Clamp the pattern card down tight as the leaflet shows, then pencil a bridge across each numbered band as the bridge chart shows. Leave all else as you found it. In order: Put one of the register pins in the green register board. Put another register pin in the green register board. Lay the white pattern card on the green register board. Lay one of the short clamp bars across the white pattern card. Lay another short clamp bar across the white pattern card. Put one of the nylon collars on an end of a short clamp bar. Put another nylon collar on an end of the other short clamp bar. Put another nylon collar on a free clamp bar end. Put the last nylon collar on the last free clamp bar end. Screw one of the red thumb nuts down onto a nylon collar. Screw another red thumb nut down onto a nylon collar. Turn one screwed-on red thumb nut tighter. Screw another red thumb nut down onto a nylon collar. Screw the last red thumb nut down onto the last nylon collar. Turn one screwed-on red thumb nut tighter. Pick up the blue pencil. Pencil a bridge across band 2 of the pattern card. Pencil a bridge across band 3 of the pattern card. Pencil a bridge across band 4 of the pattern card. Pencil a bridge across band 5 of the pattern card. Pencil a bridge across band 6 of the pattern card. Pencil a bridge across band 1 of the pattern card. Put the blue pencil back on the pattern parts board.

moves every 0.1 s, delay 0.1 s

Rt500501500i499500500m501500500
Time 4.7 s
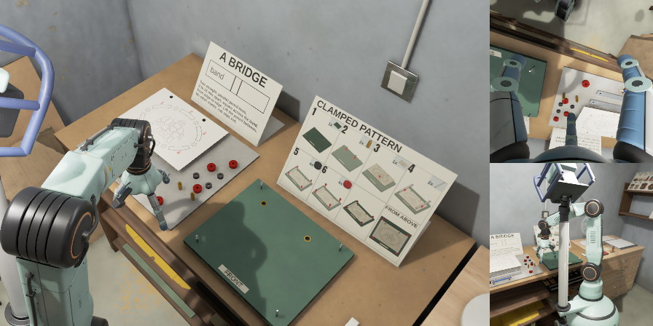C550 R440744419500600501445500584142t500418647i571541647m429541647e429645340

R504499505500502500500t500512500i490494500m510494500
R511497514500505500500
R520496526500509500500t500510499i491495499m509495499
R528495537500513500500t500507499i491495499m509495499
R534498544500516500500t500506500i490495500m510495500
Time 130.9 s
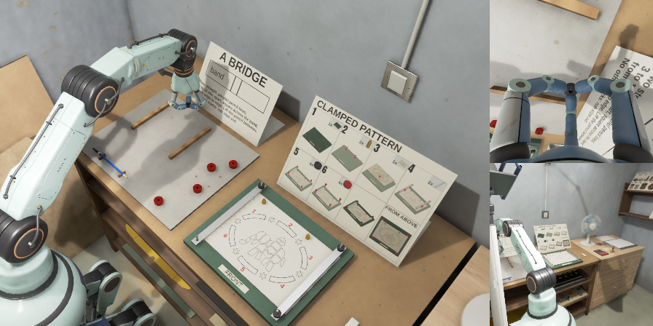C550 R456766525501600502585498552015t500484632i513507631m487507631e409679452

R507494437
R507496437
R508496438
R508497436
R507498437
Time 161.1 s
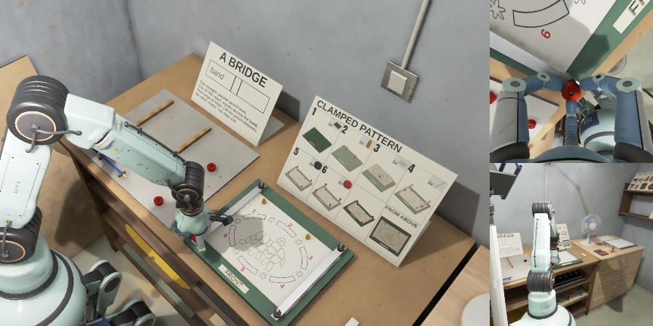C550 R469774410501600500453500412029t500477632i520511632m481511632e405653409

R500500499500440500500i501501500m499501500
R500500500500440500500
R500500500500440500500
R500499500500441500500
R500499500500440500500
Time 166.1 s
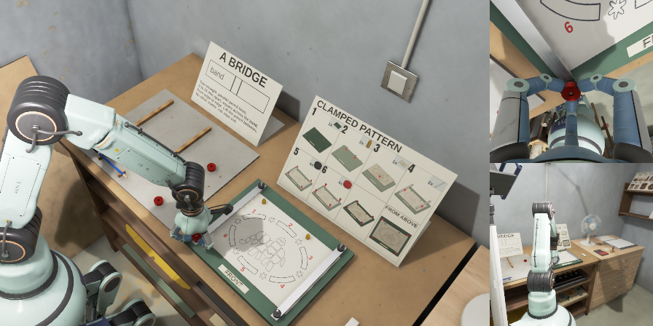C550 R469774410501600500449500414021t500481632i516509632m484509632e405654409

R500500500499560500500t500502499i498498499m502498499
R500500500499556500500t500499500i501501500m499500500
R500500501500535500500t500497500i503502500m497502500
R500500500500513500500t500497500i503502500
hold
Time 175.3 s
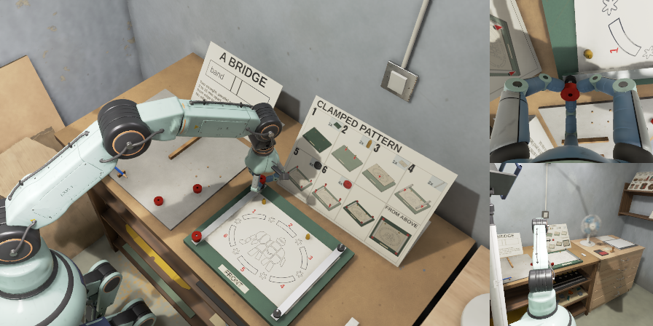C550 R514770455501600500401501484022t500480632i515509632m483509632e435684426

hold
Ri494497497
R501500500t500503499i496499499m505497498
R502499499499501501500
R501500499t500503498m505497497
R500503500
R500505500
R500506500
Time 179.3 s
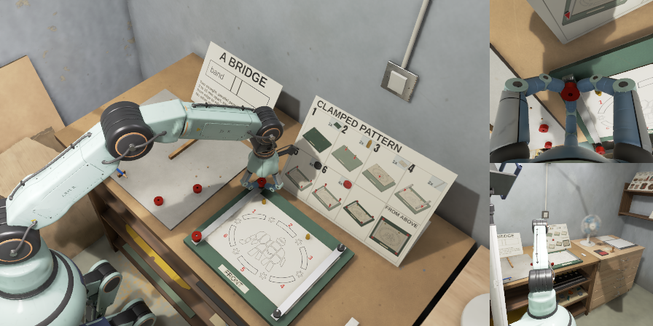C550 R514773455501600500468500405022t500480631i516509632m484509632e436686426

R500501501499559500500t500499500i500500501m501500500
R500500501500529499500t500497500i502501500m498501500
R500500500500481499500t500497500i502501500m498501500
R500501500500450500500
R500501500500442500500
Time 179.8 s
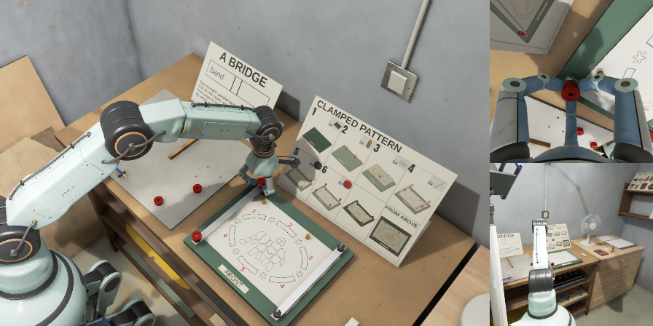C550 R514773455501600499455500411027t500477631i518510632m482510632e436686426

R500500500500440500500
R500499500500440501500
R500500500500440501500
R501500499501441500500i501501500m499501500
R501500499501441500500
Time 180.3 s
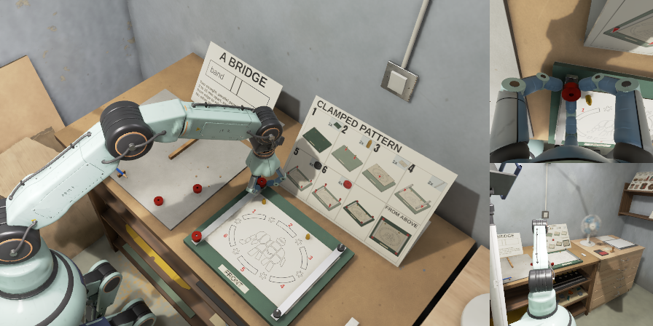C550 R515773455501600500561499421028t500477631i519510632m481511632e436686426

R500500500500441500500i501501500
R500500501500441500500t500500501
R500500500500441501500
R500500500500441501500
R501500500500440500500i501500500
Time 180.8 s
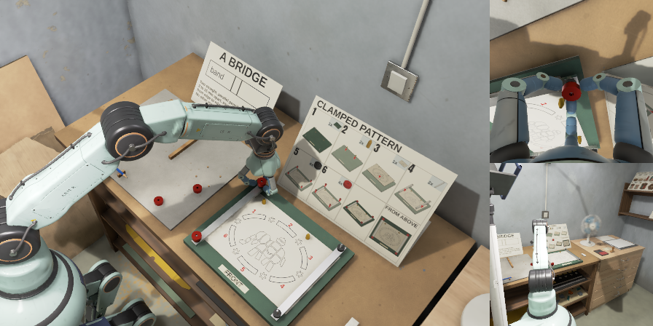C550 R515773455500600500598500520030t500477632i520511632m480511632e436686426

R500500501500440500500
R500500501500440501500
R500500500500440501500
R500500500501440500500
R500499500501440500500
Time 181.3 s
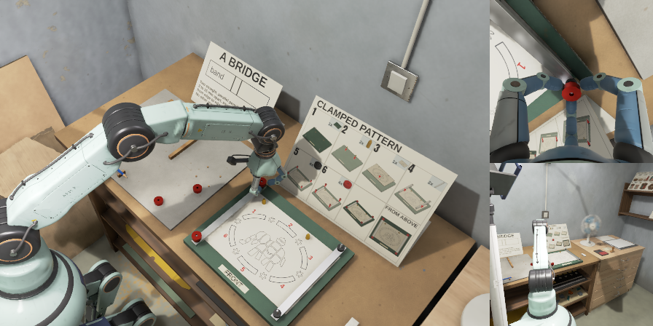C550 R515773455500600500524500597030t500477632i520511632m480511632e437687426

R500499500500440500500
R500500500500440500500
R500500501500441500500
R500500500500441500500
R499500500500441500500t500501500i499500500
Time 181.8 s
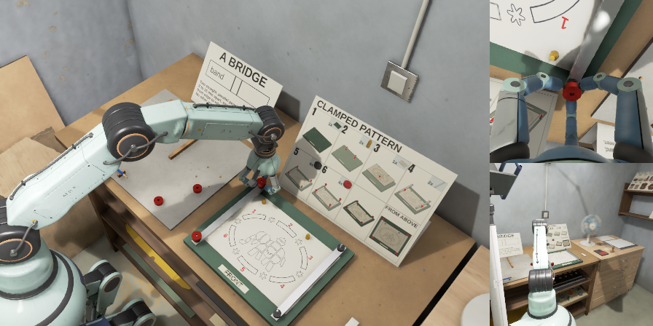C550 R515773455500600499423500564030t500477632i520511632m480511632e437687426

R499500500500441500500t500505500i496498500m504498500
R500500500500440500500
R500501500500455500500t500504500i496498500
R500500500500480500500t500499500i499500500m500499500
Rt500501499i496498498m504498498
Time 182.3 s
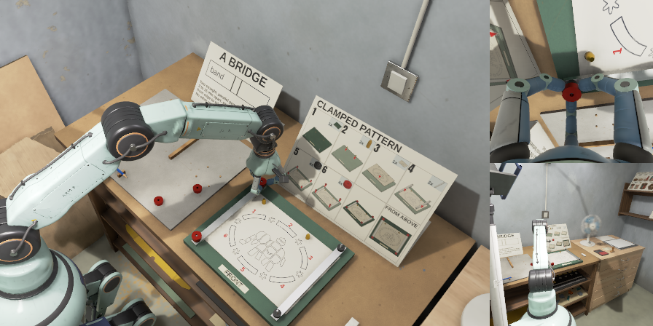C550 R515773455501600499401500485024t500480633i518510633m482510633e436687427

Rt500505496i493496495m507496495
Rt500507496i491495494m509496494
R500500500500515500500
R500500500500539500500t500505497
R500499500500555500500i492496495
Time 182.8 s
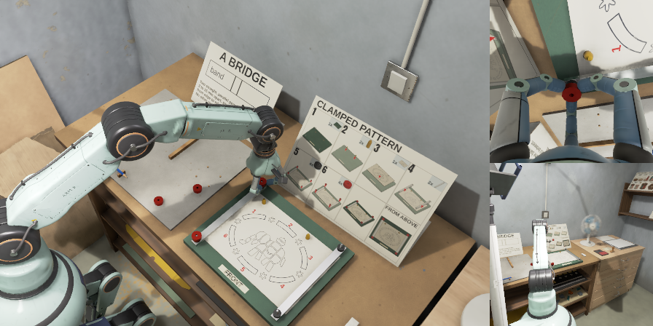C550 R514773455500600499401500512022t500481632i517509632m484510631e437687427

R500499500500559500500m507495496
R500499500500559500500
R500499500500560500500
R501499500499560500500
R501499500499561500500
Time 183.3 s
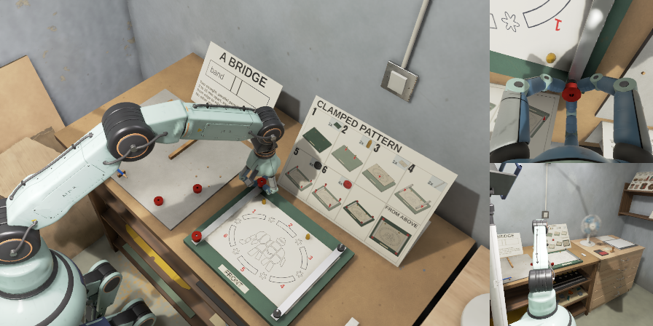C550 R514773455499600500467500594022t500481632i517509632m484509631e437687426

R501499500500559500500
R501499500500560499500
R501499500500560500500
R501500500500560500500
R501500499500559500500
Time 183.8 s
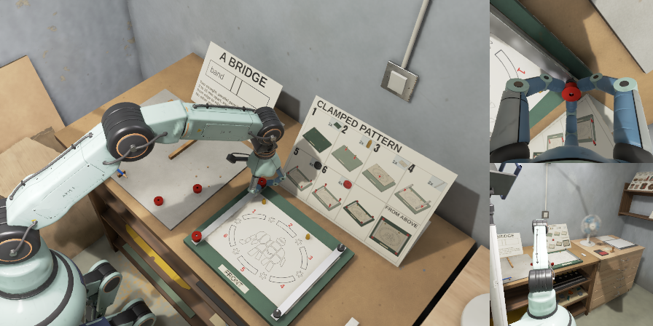C550 R515773455500600501570500571022t500481632i517508632m484509631e437687426

R500499500499560500500i491498495
R500500500499560500500
R500500499500560499500
R500499499500560499500
R500500499500560500500
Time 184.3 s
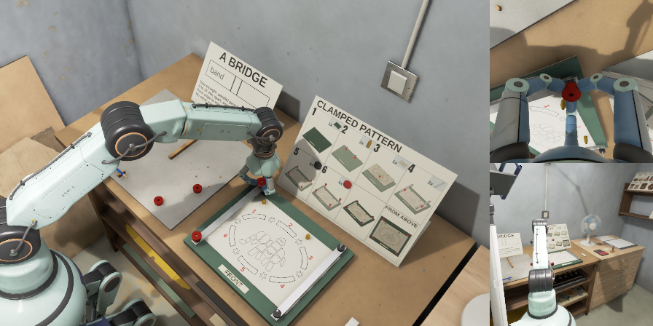C550 R514773455501600500594499467022t500481632i517508632m484509632e436686426

R500500499500559500500
R500500499500559500500
R500500500500560500500
R500500500500559500500
R500500500499560500500
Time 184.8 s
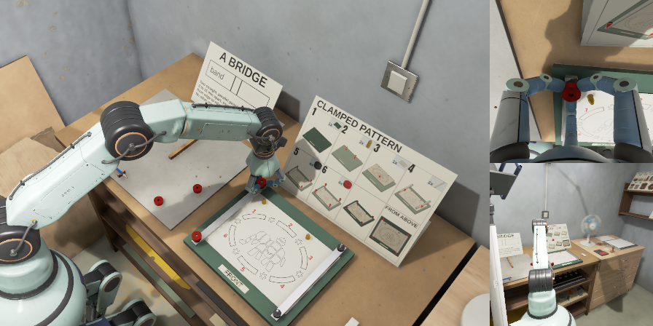C550 R514774455501600500513500401022t500481632i517509632m484509632e436686426

R500500500499561500500i492498496
R500500500500560500500t500502499i496499498m503498498
R500500500500559499500t500499500i500499500m501500500
R500500500500529500500t500497500i502501500m498501500
R500500500500481500500t500497500i503502500m498501500
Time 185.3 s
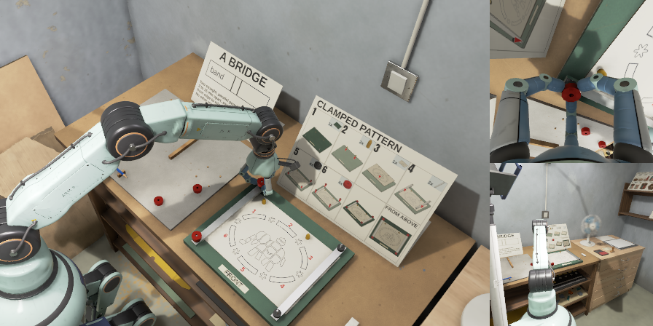C550 R514774455501600499427500432025t500479632i518509632m483510632e436686426

R500500500500450500500
R500500500500441500500i501501500
R500500499500440500500
R500500499500440500500
R500499500500439500500m499501500
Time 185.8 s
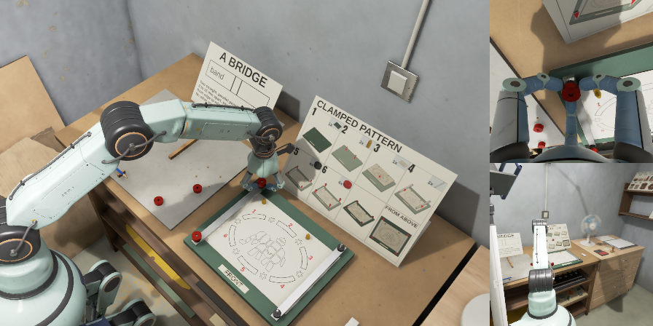C550 R514774455501600500521499402028t500477632i520510632m481511632e436686426

R500500500500441500500i500501500
R500500500500440501500
R501500500500441501500t500499501
R501500500501440500500i501501501
R500500500501441500500
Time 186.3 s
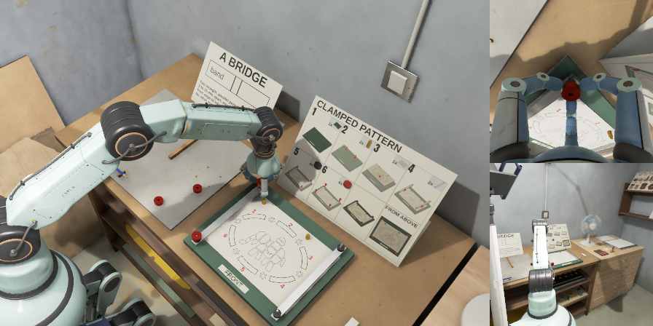C550 R515774455501600500597499477030t500476632i520511632m480511632e436686426

R500500500500441501500
R500500500500440501500m499500501
R500500501500440500500
R500500501500440500500
R500500501500440500500
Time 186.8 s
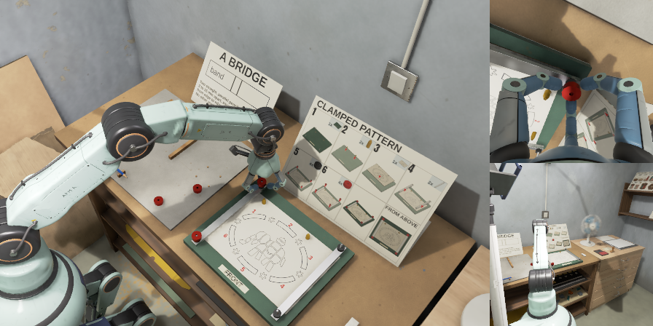C550 R515773455500600500564500577031t500476633i521512633m480511633e437687426

R500500500501441500500
R500500500501440500500
R500500500500440500500
R500500500500441500500
R500500500500440500500
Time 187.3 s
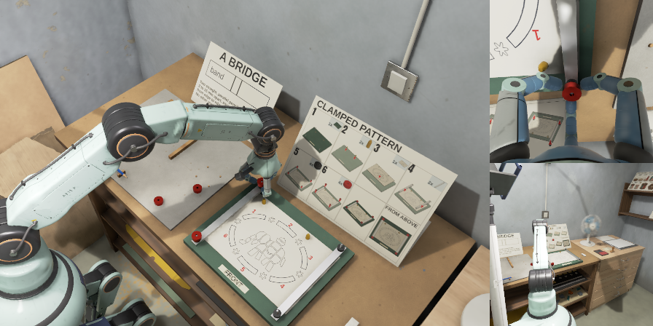C550 R515773455500600500458500591031t500476633i521512633m480511633e437687426

R500500500500441500500
R500500500500441500500t500502500i499499500m502500500
R499500500500440500500t500505500i495497500m505498500
R499500500500440500500t500505500
R500500500500455500500t500504500i495497500m505497500
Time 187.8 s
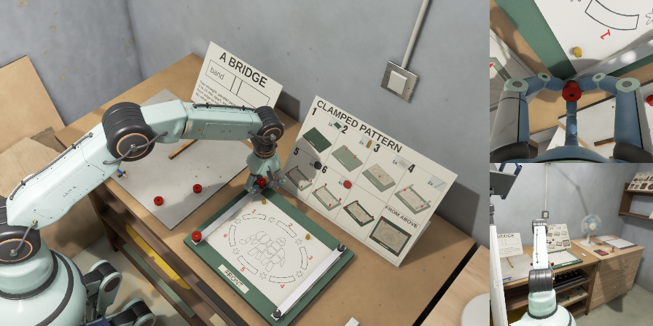C550 R514774455500600499400500502025t500480633i518510633m483510633e437687426

R500500500500480500500t500499499i499499499m501499499
Rt500502498i496497497m505497497
Rt500504496i493496494m508496494
Rt500505497i493496495m507496495
R501499500500516500500t500504498i494497496m506497496
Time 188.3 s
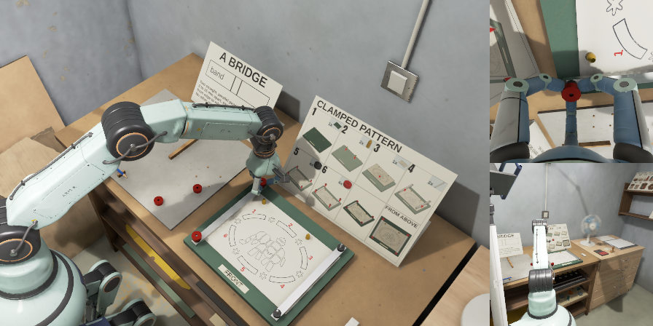C550 R514774455500600499401500485022t500480632i517509632m484509632e437687426

R501499500500540500500i494497497
R501499500500555500500
R500499500500560500500t500504498i492497496m506495496
R500499500499560500500i491496495m507494495
R501499500499559500500t500505497i490496494m508494494
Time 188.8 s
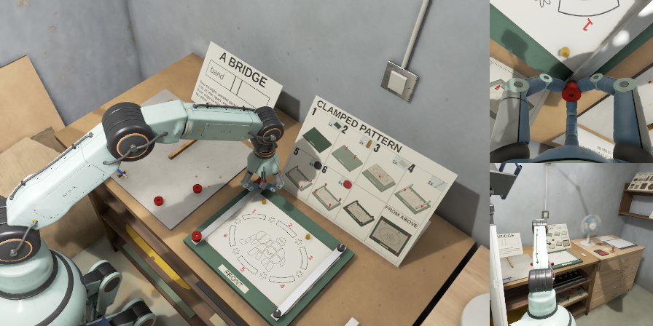C550 R514774455499600499429500571022t500481632i517509632m484510632e437687426

R501499500500560500500
R501499500500560500500
R501499500499560500500m508495495
R501499500499560500500
R501499499500560499500
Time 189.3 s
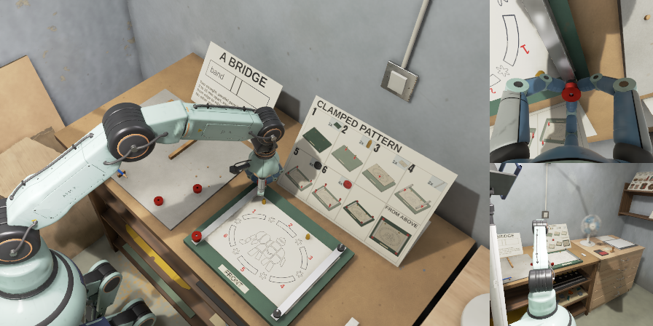C550 R514774455499600500532500595022t500481632i517509632m485509632e437687426

R501499499500560499500
R501499499500559500500
R500499499500559500500
R500499499500560500500
R500499499500559500500
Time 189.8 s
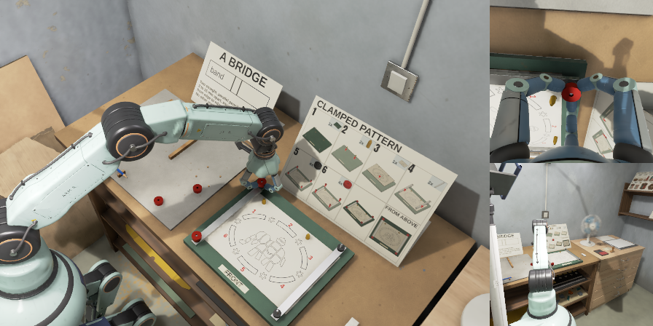C550 R514774455500600500599500512022t500481632i517508632m485509632e437686426

R500499499500560500500
R500499499500560500500
R500499499500560500500
R500499499499560500500
R500499500499559500500i490498495m507494495
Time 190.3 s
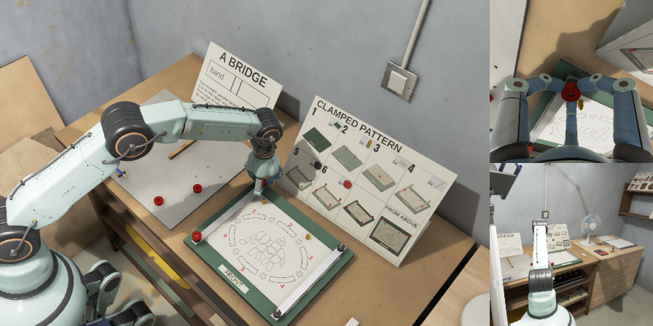C550 R515774455501600500553500415022t500480632i517508632m484509632e436686426

R500499500500559499500
R500499500500560499500
R500499500500560500500i492497495
R500500500500560500500t500503499i496498498m504498498
R500499500499559500500t500499500i500499500m501500500
